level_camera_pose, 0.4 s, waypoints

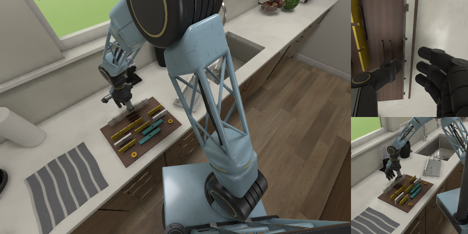R -288 669 527, -9 99 10, -66 -14 74, 26, tips 0 -26 176, 30 24 178, 0 24 178, -30 24 178. Camera 1678, 0 83 55, 100 0 0
R428667382491599510434486574026t500500500i500500500m500500500r500500500

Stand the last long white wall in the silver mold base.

R428677382490599511434485574026m500499500
